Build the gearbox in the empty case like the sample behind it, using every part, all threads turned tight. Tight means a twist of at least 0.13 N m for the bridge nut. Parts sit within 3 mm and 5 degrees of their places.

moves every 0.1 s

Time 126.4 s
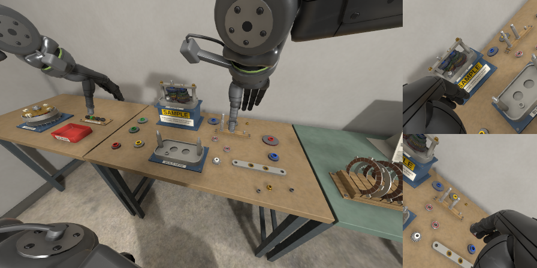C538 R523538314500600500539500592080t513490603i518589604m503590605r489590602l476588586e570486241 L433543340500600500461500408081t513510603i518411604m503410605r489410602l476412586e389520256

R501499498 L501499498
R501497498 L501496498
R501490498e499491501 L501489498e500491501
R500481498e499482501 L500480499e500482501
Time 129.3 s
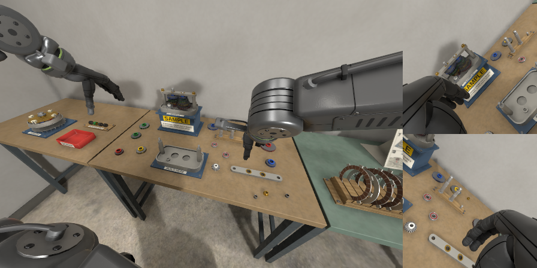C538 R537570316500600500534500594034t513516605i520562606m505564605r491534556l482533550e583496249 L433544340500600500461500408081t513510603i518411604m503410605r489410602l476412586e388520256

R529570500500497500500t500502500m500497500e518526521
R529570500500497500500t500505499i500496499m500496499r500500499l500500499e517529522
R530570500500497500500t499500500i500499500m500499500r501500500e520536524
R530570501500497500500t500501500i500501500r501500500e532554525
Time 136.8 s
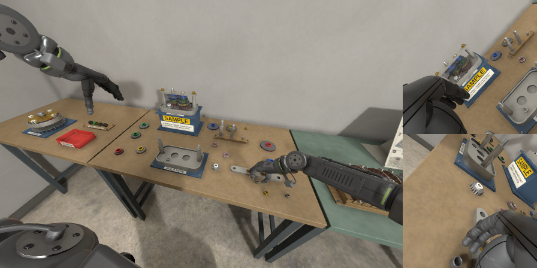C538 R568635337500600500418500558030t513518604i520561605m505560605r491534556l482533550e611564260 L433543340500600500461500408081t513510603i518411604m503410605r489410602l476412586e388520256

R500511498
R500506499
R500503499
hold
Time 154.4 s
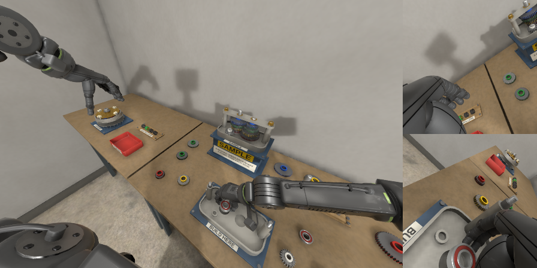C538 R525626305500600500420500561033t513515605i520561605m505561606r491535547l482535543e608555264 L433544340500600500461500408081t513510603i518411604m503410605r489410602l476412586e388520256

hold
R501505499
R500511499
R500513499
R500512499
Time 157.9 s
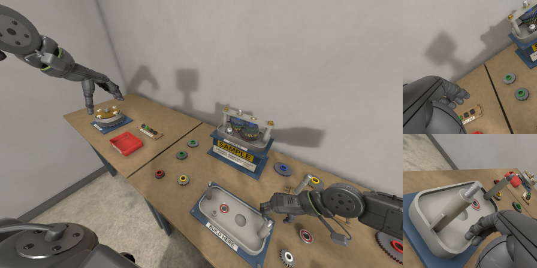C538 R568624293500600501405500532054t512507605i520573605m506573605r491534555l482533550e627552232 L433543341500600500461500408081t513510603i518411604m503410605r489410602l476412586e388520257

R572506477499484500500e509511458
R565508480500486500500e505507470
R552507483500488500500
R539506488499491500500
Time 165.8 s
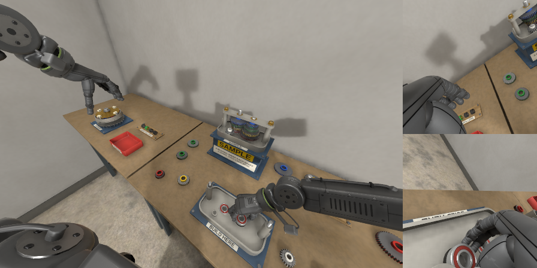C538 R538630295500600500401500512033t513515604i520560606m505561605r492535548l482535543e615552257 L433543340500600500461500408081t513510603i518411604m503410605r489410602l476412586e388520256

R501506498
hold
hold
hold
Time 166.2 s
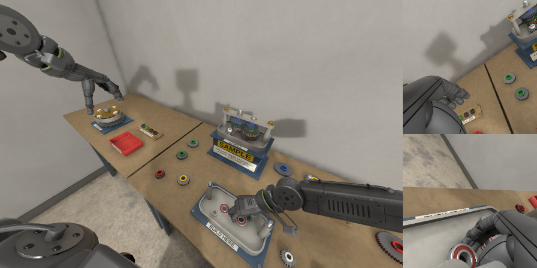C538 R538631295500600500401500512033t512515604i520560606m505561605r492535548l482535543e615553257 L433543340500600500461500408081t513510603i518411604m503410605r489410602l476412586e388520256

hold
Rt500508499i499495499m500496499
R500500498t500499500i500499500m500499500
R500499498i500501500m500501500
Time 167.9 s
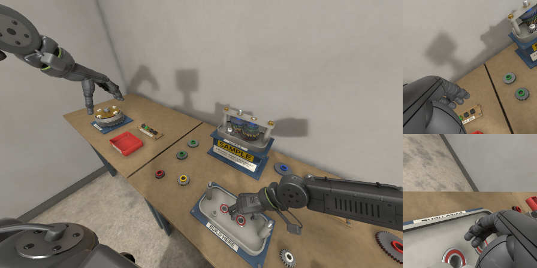C538 R540627295500600500401500512051t512507604i520572606m505571606r492534555l482533549e616551255 L433543340500600500461500408081t513510603i518411604m503410605r489410602l476412586e388520256

R530488497500504500500l501500501e516493475
R547485495500506500500e523495460
R561482493500508500500e526498448
R569480493500509500500e524499443
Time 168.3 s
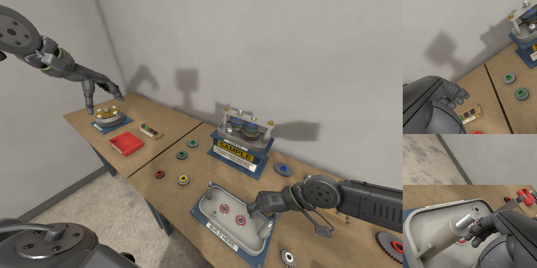C538 R557622294500600501402500520051t512507604i520572606m505571606r492534555l483533549e624550242 L433543340500600500461500408081t513510603i518411604m503410605r489410602l476412586e388520256

R573479493500509500500e520500442
R574479493500509500500e514500447
R574479494500509500500
R574479494499510500500
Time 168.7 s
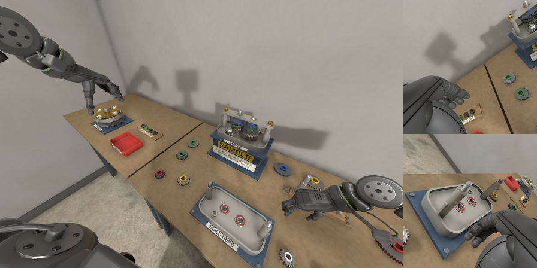C538 R583614292499600501405499531051t512507604i520572606m505571606r492534555l483533550e629550222 L433544341500600500461500408081t513510603i518411604m503410605r489410602l476412586e388520257

R575479494499510499500
R575480494499510499500
R575485496500510499500
R574492500500511499500e500500494
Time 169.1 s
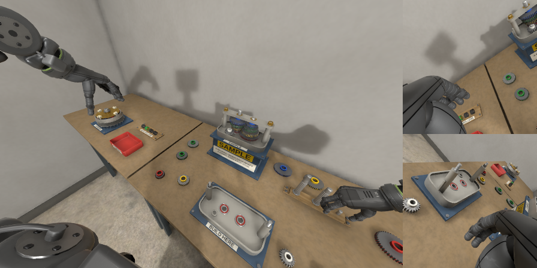C538 R610608291499600501410499543051t512507604i520572606m505571606r492534555l483533550e630551211 L433544341500600500461500408081t513510603i518411604m503410605r489410602l476412586e388520257

R570507507499512499500e500501509
R563522514499513499500e499502520
R548533518500511499500
R534536519500509499500
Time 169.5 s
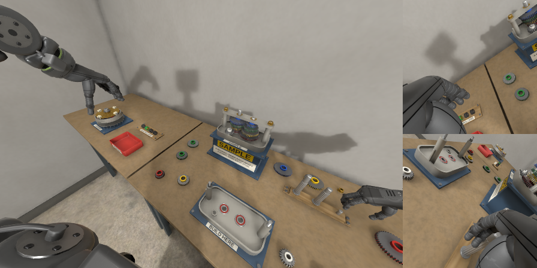C538 R630616295499600500417499555051t512507604i520572606m505571606r492534555l483533550e630552216 L433544341500600500461500408081t513510603i518411604m503410605r489410602l476412586e388520257

R519532516500507499500
R510524512500505499500
R504515507
R502508503
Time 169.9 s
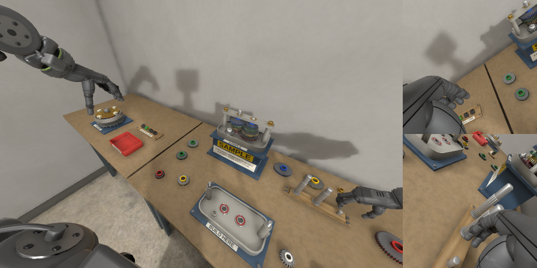C538 R635624300499600500420499560051t512507604i520572606m505571606r492534555l483533550e629556223 L433544340500600500461500408081t513510603i518411604m503410605r489410602l476412586e388520256

R500504501
hold
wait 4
R499499499
hold
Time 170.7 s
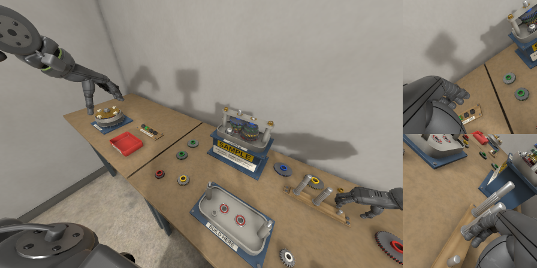C538 R635625300500600500420500560051t512507604i520572606m505571606r492534555l483533550e629557224 L433544341500600500461500408081t513510603i518411604m503410605r489410602l476412586e388520257

hold
Rt501503500i500499500m500497500
Rt501508500i500493500m500491500
Rt500512500i500489500m500489500
Rt500504500i500490500m500494500
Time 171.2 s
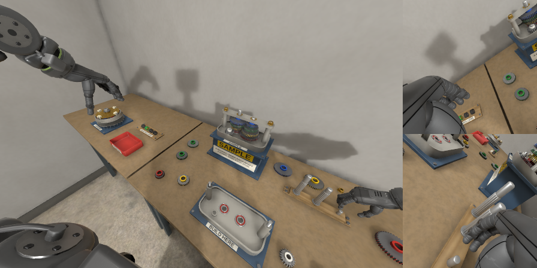C538 R635625300500600500420500560034t513516605i520564606m505562606r492534555l483533550e629557224 L433544341500600500461500408081t513510603i518411604m503410605r489410602l476412586e388520257

Rt500504500m500496500
Rt500499500
Rt500505499i499497499m500496499
Rt500501500i500500499m500500499
R499498500t500502500m500501500
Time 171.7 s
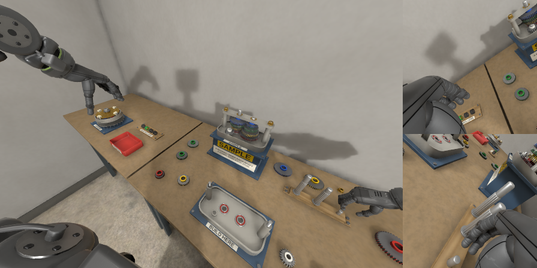C538 R635625300500600500420500560027t513518604i520558605m505558605r492534555l483533550e629557224 L433544341500600500461500408081t513510603i518411604m503410605r489410602l476412586e388520257

R498495501i500501500
R497493503
R496500504
R495510505
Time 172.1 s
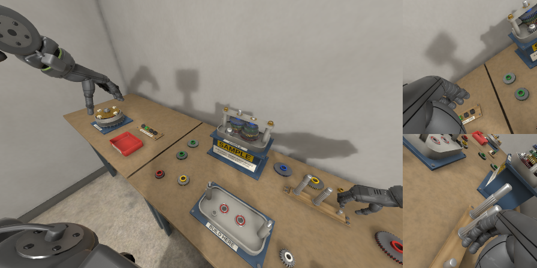C538 R634624301500600500420500560029t513518604i520560605m505560605r492534555l483533550e629556224 L433544341500600500461500408081t513510603i518411604m503410605r489410602l476412586e388520257

R496517503
R498518502
R499516500
R499514499
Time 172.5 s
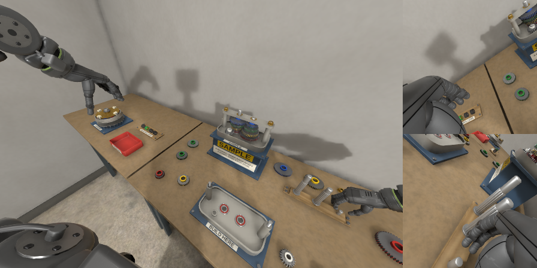C538 R633630302499600500420499560028t513519604i520560605m505560605r492534555l483533550e629559226 L433544340500600500461500408081t513510603i518411604m503410605r489410602l476412586e388520256

R499510499
R500506500500501499500
R500503500
hold
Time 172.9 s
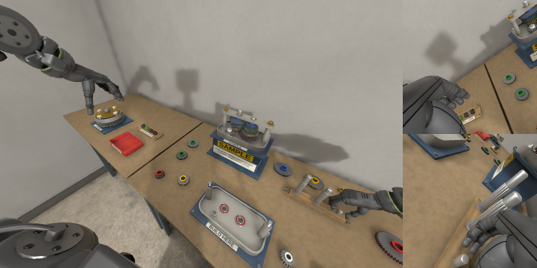C538 R633633302500600500420500561028t513519604i520560605m505560605r492534555l483533550e628561227 L433544340500600500461500408081t513510603i518411604m503410605r489410602l476412586e388520257

hold
hold
Rt500503500i500498500m500497500
Rt500505500i500496500m500495500
Rt500505500m500495500
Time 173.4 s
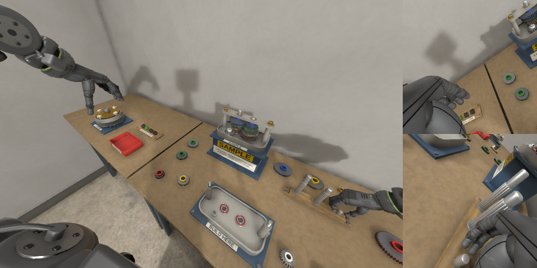C538 R633633302500600500421500561022t513522604i520557605m505556606r492534555l483533550e628561227 L433544340500600500461500408081t513510603i518411604m503410605r489410602l476412586e388520257

Rt500504500i500496500m500494500
Rt500504500i500496500m500494500
Rt500504500i500496500m500494500
Rt500504500i500496500m500494500
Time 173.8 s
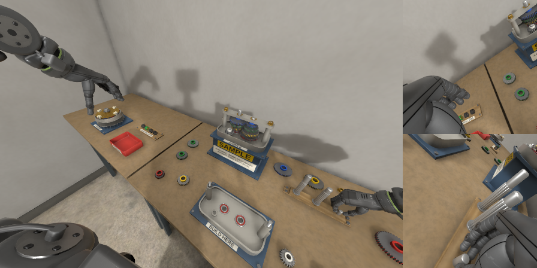C538 R633633302500600500421500561012t513526604i520552605m505549606r492534555l483533550e628561227 L433544340500600500461500408081t513510603i518411604m503410605r489410602l476412586e388520257

Rt500504500i500496500m500494500
Rt500504500i500496500m500494499
Rt499500500i500496500m500497499
Ri500495500m500500499
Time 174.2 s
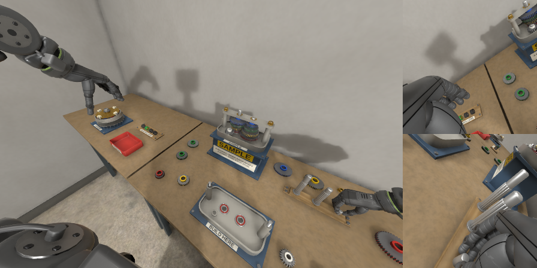C538 R633633302500600500421500561007t513527605i520548605m505545606r492534555l483533550e628561227 L433544340500600500461500408081t513510603i518411604m503410605r489410602l476412586e388520257

Ri500495500
Rt500506498i500500499m500498499
Rt501511497i499499499m500495498r500500499l500500499
Rt502512497i499498498r500500497l500500498
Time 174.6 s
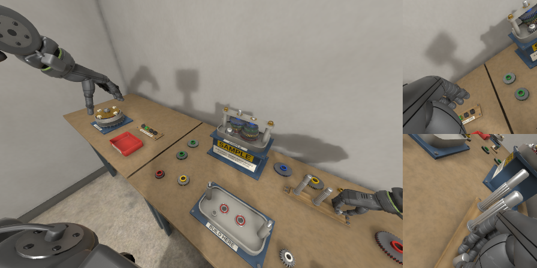C538 R633633302500600500421500561005t512529604i520548605m506545605r492534555l482533549e628561227 L433544340500600500461500408081t513510603i518411604m503410605r489410602l476412586e388520257

R499498499t502510497
R499495499i499495498m499495498l500500498e500494501
R499488499r500500498l500500498
R499480498t500508498r500500498
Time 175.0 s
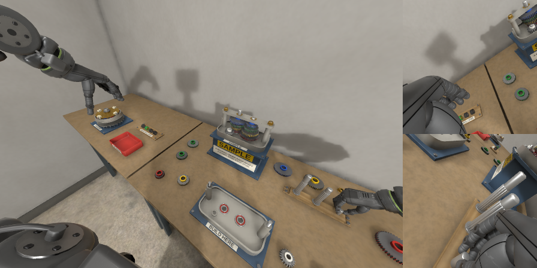C538 R633631302500600500421500561004t513530604i520548605m505544605r492533552l482533546e628559227 L433543340500600500461500408081t513510603i518411604m503410605r489410602l476412586e388520256

R495474491
R488470483r500500498l500501498
R469470477
R449474475t500509497i499494498r500501498
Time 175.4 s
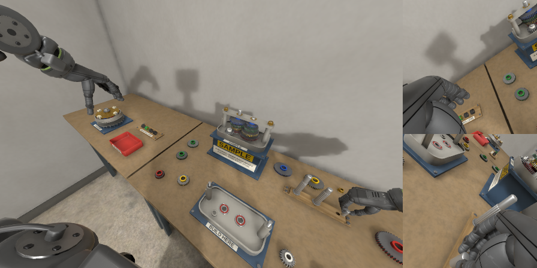C538 R626621297501600500421501561004t513530604i520548605m505544605r492533549l482534544e630554218 L433543340500600500461500408081t513510603i518411604m503410605r489410602l476412586e388520256

R432482481t501510497m500496498l500501498
R423489490t501512496i498493498m500495498e500493486
R419496499t501511496r499501499e499490506
R418500504i498493497
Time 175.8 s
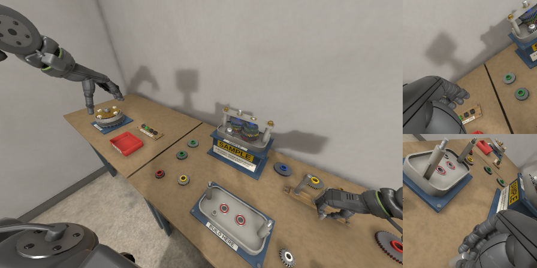C538 R599617294501600500421501561003t513530604i520548606m505544605r492535548l482535543e630551212 L433543341500600500461500408081t513510603i518411604m503410605r489410602l476412586e388520257

R418503506
R417503506
R417503506t500511496r500501499e492493548
R417503507
